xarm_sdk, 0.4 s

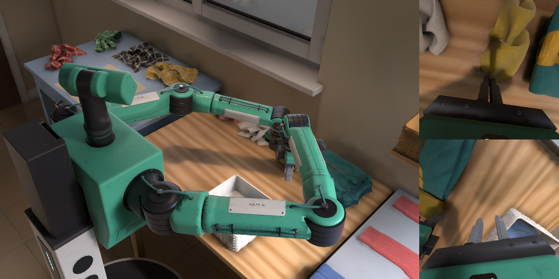R 564 -297 146, 0 0 -100, -74 -67 0, 28. L 707 -157 50, 17 1 -99, -3 -100 -2, 4. Base. Camera -336 -861 1114, 54 57 -62, 73 -69 0
right.set_servo_cartesian([564.3, -297.0, 146.2, -180.0, 0.2, -48.0])
right.set_gripper_position(220)
left.set_servo_cartesian([707.2, -157.1, 49.7, -179.1, -9.8, -1.7])
left.set_gripper_position(32)
base.move(0.0, 0.0, 0.0)

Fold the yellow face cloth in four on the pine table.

right.set_servo_cartesian([564.3, -297.0, 146.0, -180.0, 0.2, -48.0])
left.set_servo_cartesian([686.1, -127.1, 80.3, -179.8, -9.6, -7.7])
left.set_gripper_position(0)
